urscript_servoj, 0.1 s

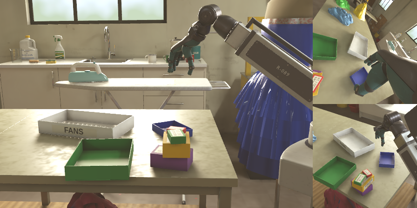R joints -26 125 33 -10 -89 13, 533 217 309, 0 0 -100, 98 18 0, 73, tips 15 6 123, 21 93 122, 4 96 124, -12 95 120, -28 95 102. Torso joints 512. Camera -355 1129 474, 73 -65 -23, -67 -75 -1
servoj([-0.4514, 2.1879, 0.033, -0.1671, -1.5582, 0.2212])
rq_move(54)
set_thumb([0.015, 0.006, 0.123])
set_index([0.021, 0.093, 0.122])
set_middle([0.004, 0.096, 0.124])
set_ring([-0.012, 0.095, 0.120])
set_little([-0.028, 0.095, 0.102])
set_torso([0.512])

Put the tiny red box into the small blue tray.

servoj([-0.5459, 2.2290, 0.037, -0.1506, -1.5995, 0.2033])
rq_move(81)
set_thumb([0.015, 0.019, 0.122])
set_index([0.021, 0.085, 0.124])
set_middle([0.004, 0.090, 0.124])
set_little([-0.028, 0.094, 0.102])
